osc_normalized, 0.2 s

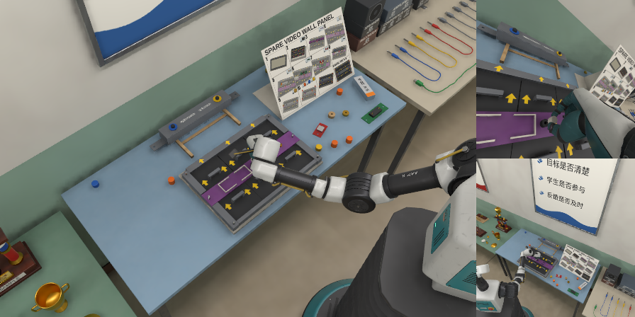R 613 -291 88, 0 0 -100, 50 -87 0, 2, tips 15 35 124, 16 59 125, 7 45 62, -10 43 56, -22 41 51. Base. Camera 369 559 1367, 19 -53 -82, -95 -32 -1

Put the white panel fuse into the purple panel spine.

[0.002, 0.001, -0.030, 0.000, 0.000, 0.000, 1.00, 0.000, 0.000, 0.000, 0.000, 0.000, 0.000, 0.000, 0.000, 0.000, 0.000, 0.000, 0.000, 0.000, 0.000, 0.000, 0.000, 0.000, 0.000]
